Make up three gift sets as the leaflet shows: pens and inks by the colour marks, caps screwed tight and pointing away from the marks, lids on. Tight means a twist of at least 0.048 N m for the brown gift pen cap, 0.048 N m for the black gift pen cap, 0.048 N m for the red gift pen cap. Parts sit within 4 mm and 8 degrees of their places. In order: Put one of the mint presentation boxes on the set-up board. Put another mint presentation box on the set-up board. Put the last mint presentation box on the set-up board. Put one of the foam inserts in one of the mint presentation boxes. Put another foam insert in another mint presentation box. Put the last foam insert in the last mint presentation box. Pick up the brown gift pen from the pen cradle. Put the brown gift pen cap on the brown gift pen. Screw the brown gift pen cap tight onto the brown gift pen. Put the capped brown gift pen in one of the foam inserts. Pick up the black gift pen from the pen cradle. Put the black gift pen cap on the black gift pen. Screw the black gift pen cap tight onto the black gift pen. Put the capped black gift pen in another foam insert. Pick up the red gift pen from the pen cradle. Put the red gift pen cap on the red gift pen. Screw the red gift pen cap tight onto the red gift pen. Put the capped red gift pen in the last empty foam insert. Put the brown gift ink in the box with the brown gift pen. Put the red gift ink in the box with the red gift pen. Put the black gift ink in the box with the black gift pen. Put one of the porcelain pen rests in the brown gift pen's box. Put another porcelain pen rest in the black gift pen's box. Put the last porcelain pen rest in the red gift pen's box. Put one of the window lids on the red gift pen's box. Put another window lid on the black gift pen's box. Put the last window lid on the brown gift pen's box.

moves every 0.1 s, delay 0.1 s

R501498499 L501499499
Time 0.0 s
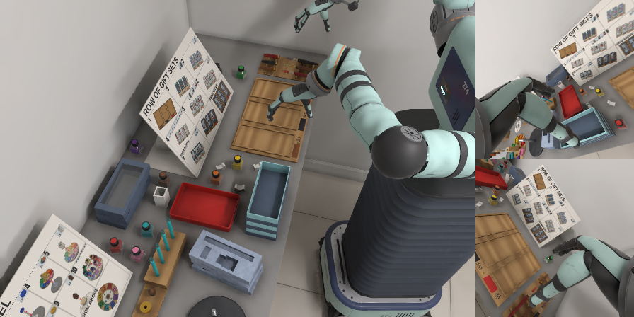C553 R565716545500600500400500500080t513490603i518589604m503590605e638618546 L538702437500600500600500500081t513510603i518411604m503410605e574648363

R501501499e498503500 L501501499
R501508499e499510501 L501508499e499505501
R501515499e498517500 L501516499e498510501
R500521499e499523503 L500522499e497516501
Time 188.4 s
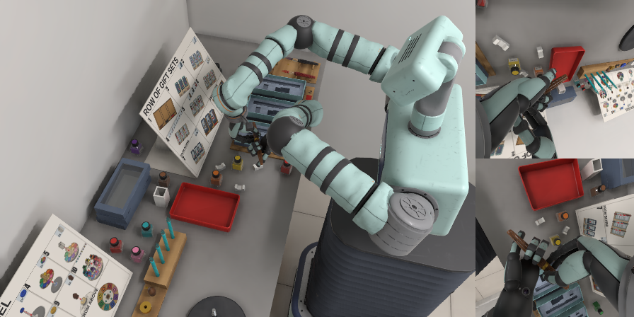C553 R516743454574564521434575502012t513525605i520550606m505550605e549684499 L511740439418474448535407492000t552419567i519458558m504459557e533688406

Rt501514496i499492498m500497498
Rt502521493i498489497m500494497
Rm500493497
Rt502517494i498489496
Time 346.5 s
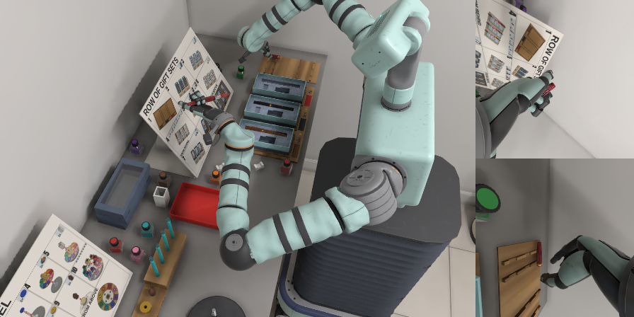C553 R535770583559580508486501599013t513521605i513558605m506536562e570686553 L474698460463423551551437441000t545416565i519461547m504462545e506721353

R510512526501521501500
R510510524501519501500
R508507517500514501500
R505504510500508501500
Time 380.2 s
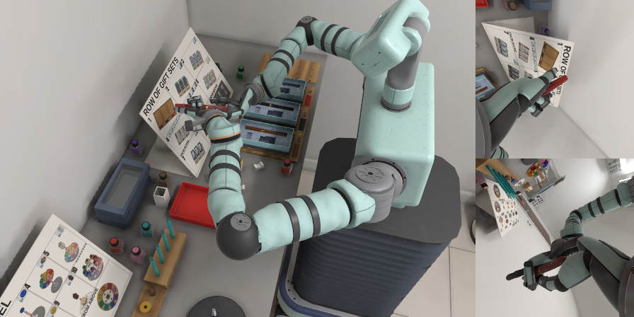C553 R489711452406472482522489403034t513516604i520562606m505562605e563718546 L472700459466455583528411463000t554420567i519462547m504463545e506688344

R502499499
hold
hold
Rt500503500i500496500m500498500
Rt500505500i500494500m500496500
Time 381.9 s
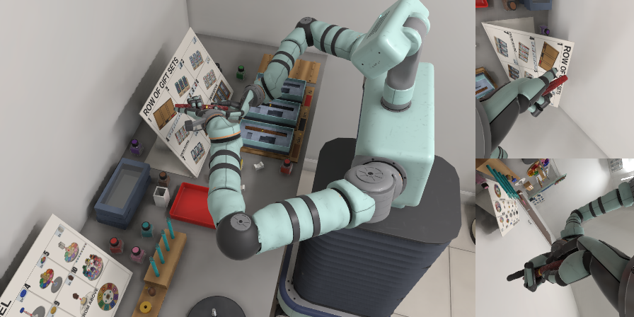C553 R489711452406472483521488403010t513527605i520549606m505549605e563718546 L472700459466455583528411463000t554420567i519462547m504463545e506688344

R501498500499499500500 L501498499501501500500
R501498500491497499500t501513496i498491497m500496498 L502497498508503502500
R502499499481495497500m500495498e505529491 L504495497517506504500
R501499499474493495500t502512496 L505494496525508505500
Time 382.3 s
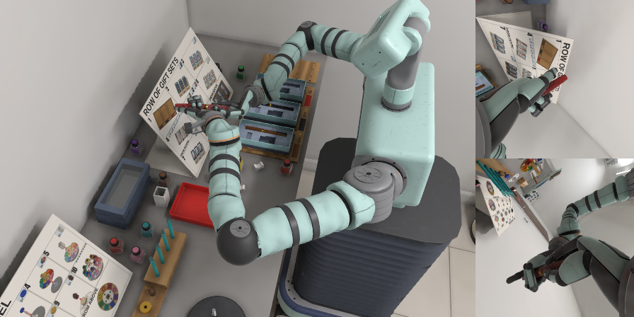C553 R489711452406472483525474407006t512529604i520547606m505549604e564725544 L473699459471444578528417451000t554420567i519462547m504463545e506698342

R501498499470491495500t503513496 L505493493531510506500
R501498499469490495500t503515495i498492497m500494498 L504494490534510507500
R501498499468490494500t504517494i498491496m499493497 L503496488535508507500t499500500
R501498500468491494500t504518493m499492496e495521480 L502499487535508506500e558599573
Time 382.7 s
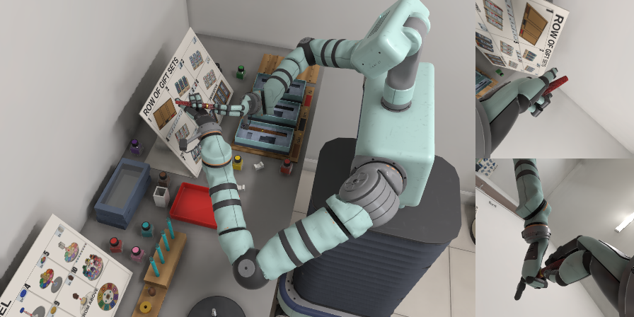C553 R489711452406472482533433433006t512529604i520546606m505549605e565736538 L474695454487413547523451416000t554420567i519462547m504463544e519746353

R501499500468491494500i498491496 L502500488534508506500e551563577
R501499500472492495500 L502500490531507506500t501500500e537533567
R502498500478494496500 L502501492525505505500e523514550
R502498499487497498500 L502500494515503503500e511505528
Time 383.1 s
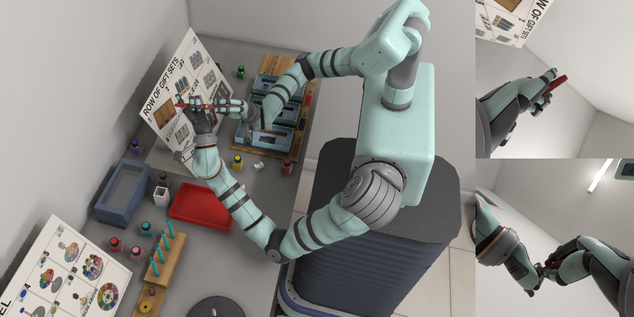C553 R489711452406472482533411467005t513530604i521545605m504549604e563743531 L475695449496401511516489402000t554419567i519462547m504463545e533762375

L501499497506501501500e503501511
hold
Rt503511497i498494498m500494498 L501499499
Rt502509497i498495498m500495498
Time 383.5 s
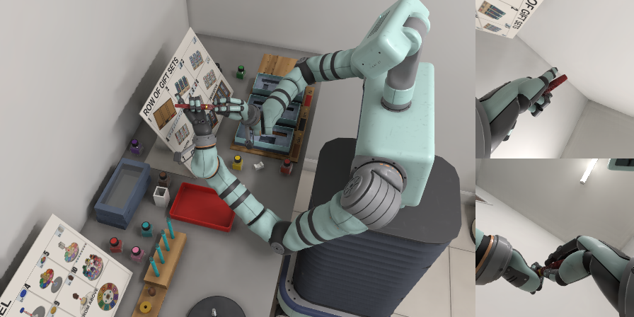C553 R489711452406472483532409474005t513530604i521545605m504549604e563745528 L475695448497400502514498401000t555420567i519462547m504463545e536764382

Rt501503499i499498499m500498499
Rt500500499i500500499m500501500
Rt500500499i500501500m500502500
Rt500499500i500502500m500503500
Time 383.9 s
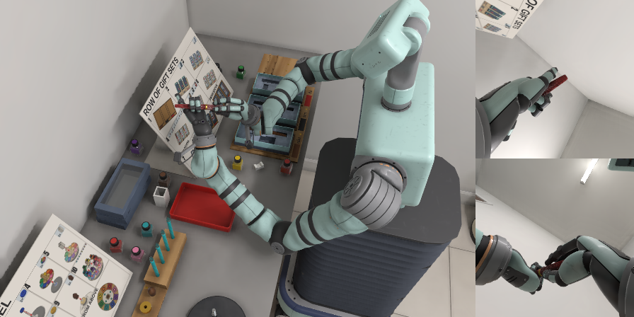C553 R489711452406472483532409474008t513527604i521546605m504550605e563745528 L475695448497400502514498401000t555420567i519462547m504463545e536764382

Rt500499500i500503500m500503500
Rt500496500i501508500m500506500
Rt500489500i500514500m500511501
Rt500487500i500513500m501510501
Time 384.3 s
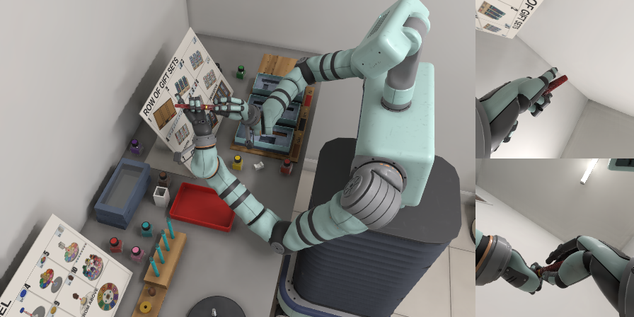C553 R489711452406472483532409474016t513524604i521552605m504554605e563745528 L475695448497400502514498401000t555419567i519462547m504463545e536764382

Rt500493500m501506500
Rt500498500i499503500
Ri499501500
R501499500501500500500 L501498500499499500500
R501499500508502502500 L501498501494498499500
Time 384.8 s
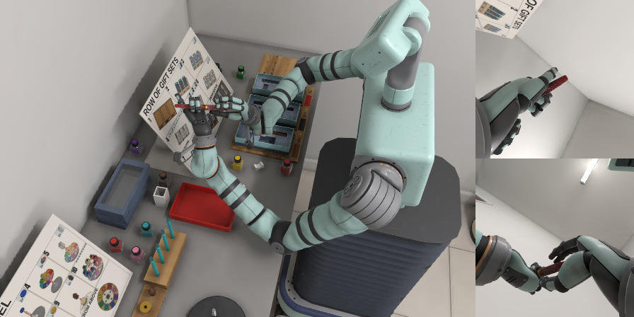C553 R489711452406472483532409474034t513515604i520562605m505562605e563745529 L475695448497400502514498401000t555419567i519462547m504463545e536764382

R501498499518505504500 L501498503488497498500
R501498499530509506500 L500498507479495496500
R501498499539512508500e501470526 L500498509471492494500
R501498500543513508500 L500499509467491494500
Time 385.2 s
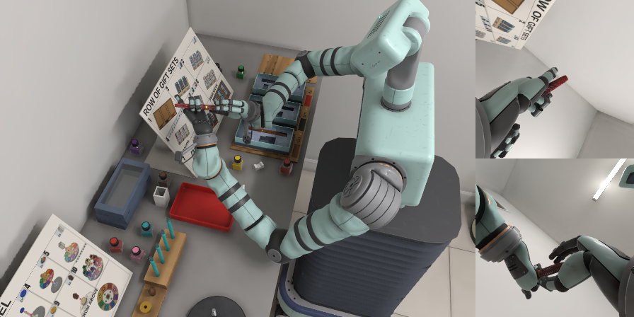C553 R489711452406471483533426441034t513516604i520562605m505562605e564737537 L475695452492404526520473406000t555419567i519462547m504463545e528758365

R501498500543513508500 L501500510466491494500
R502498500534510506500e501475515 L500502509466491494500e447375445
R502498500523506504500 L496505506466490493500e464367471
R502498500513503502500 L495506505465490493500e481371495
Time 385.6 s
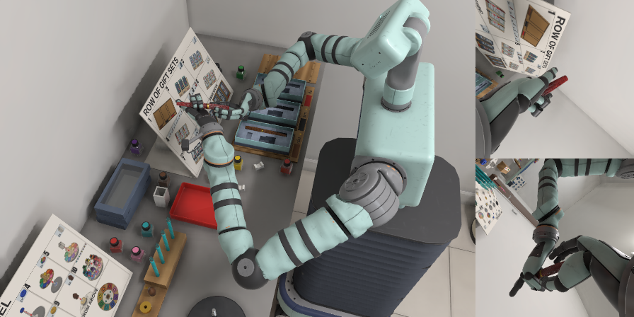C553 R489711452406471483525473407034t513516604i520562605m505562605e565726544 L474697458479428566527430434000t555419567i519462547m504463545e507711343

L495505504466490493500e495385513
L496503502472492494500e503412519
L499501501480494496500
L500499501488497498500
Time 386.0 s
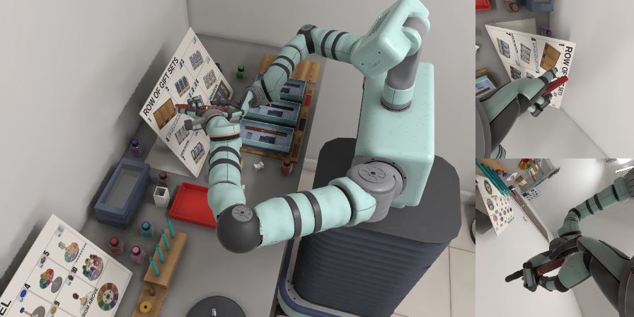C553 R489711452406472482524481405034t513516604i520562605m505562605e565724544 L471701459464464586527408472000t555419567i519462547m504463545e507674348

hold
L501499501
hold
hold
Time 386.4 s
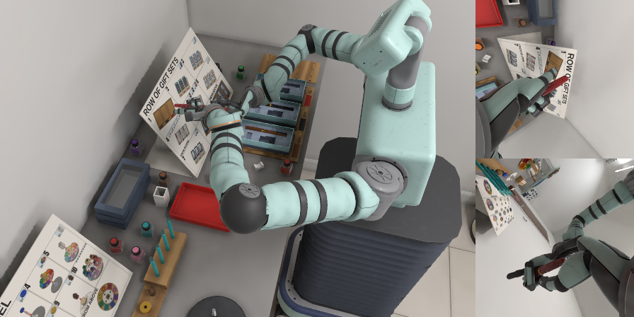C553 R489711452406472482524480405034t513516604i520562605m505562605e565724544 L471702460462470588526406480000t555419567i519462547m504463545e508671349

hold
L503498501
L503498502
hold
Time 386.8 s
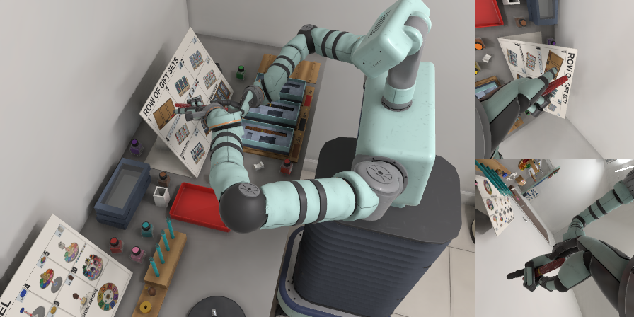C553 R489711452406472482524480405034t513516604i520562605m505562605e565724544 L471702460462471588526406480000t555419567i519462547m504463545e508671350

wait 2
Rt500502500i500498500m500499500
Rt500505500i500496500m500496500
Ri500496500
Rt500504500i500496500m500496500
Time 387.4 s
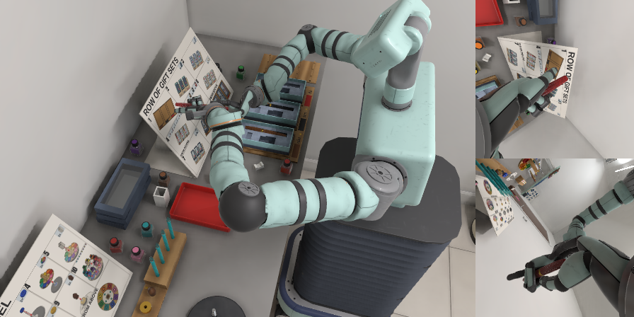C553 R489711452406472482524480405029t513518604i520560605m505560605e565724544 L472702460462471588526406480000t555419567i519462547m504463545e508671350

Rt500504500i500496500m500496500
Ri500496500m500496500
Rt500504500i500496500m500496500
Rt500504500i500496500m500496500
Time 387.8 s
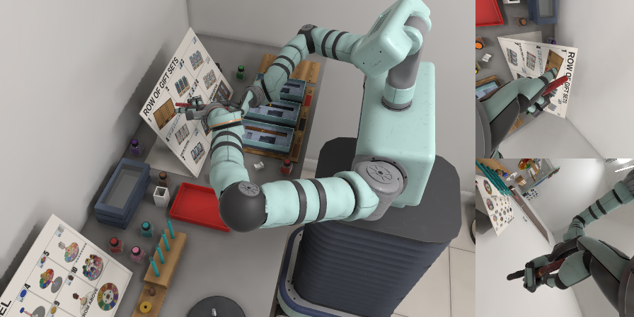C553 R489711452406472482524480405021t513522604i520556605m505556605e565724544 L472702460462471588526406480000t555419567i519462547m504463545e508671350

Rt500504500i500496500m500496500
Rt500504500i500495500m500496500
Rt500504500i500495500m500496500
Rt500504500i500496500m500496500
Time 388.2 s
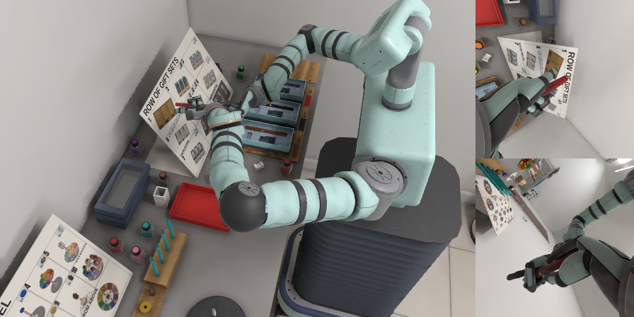C553 R489711452406472482524480405011t513527604i520550605m505551605e565724544 L472702460462471588526406480000t555419567i519462547m504463545e508671350

Rt500505498i500498499m500499499
Rt501511496i499496498m500497498
R501498499499500500500t502516494i498494497m499494497 L502498499501500500500
R501498499492497499500t502514495i498493497 L502497499508502501500
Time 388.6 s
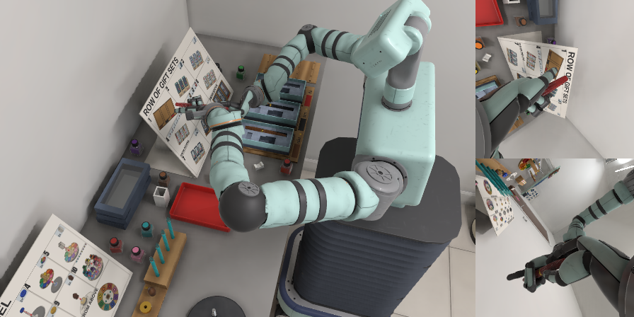C553 R489711452406472483524480405008t513528604i520549605m505550605e565724544 L472702460462471588526406480000t555419567i519462547m504463545e508670350

R501498499482495497500t501514495i499492497m500493497 L503495498516505503500
R500499499475493495500 L504494496524508505500
R501499499471491495500t502516494i499492497m500493497 L505492495531509506500
R501498499469490495500e494518485 L506492493534510507500
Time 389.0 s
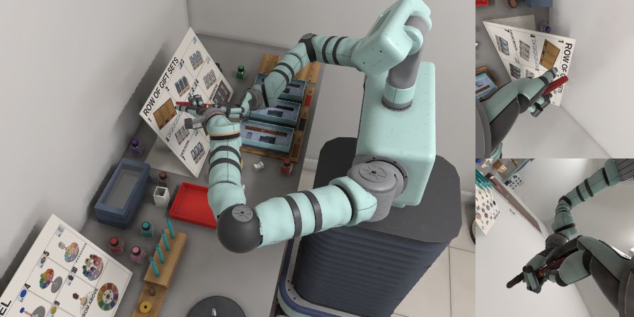C553 R489711452406472483528457414006t512529604i520548604m505549604e566732541 L473699460469451582527413458000t555419567i519462547m504463544e506688344

R500498499468490494500i498494498 L506493491535510508500t499500500
R500498499467491494500m500492496 L504495489535509507500
R500498499468491494500 L501497487535507506500t498499500
R501498500472492495500e496516478 L501500487531505505500t497499500e559580578
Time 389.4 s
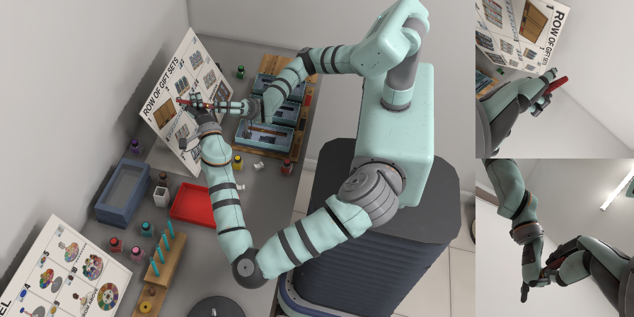C553 R489711452406472482533421449006t511530603i520547604m505550605e565742534 L475695456487416552522446419000t554419567i519462547m504463544e516740351

R502499501476493496500 L502501490526505504500t496498500e541541563
R501499500485496497500 L502500495517503503500t498499500
R501499499495499499500
L501499499t502502500
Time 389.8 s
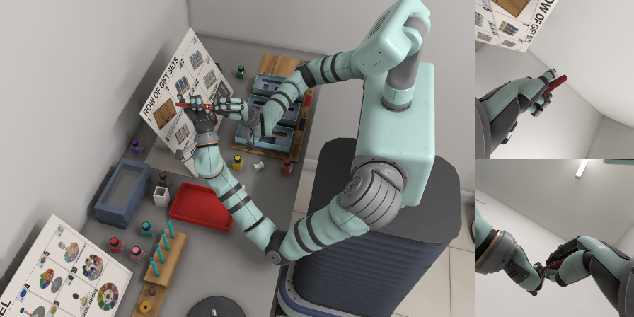C553 R489711452406472482531407482006t512529604i520547605m506550605e564748526 L475695451495402520518479404000t551418567i519462547m504463545e534763375

Lt503502501
Rt503513496i499495498m499493497
Rt501505499i500498500m500497499
Rt500499500i500501500m500501500
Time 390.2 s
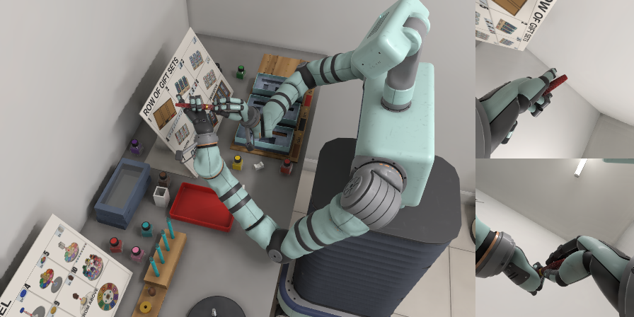C553 R489711452406471482532407483006t512529604i520547605m506550605e564748526 L475695450495402519518480404000t553419567i519462547m504463545e534763375

Rt500499500
Rt500499500i500502500m500502500
Rt500499500i500503500m500503500
Rt501496499i500507500m500506500
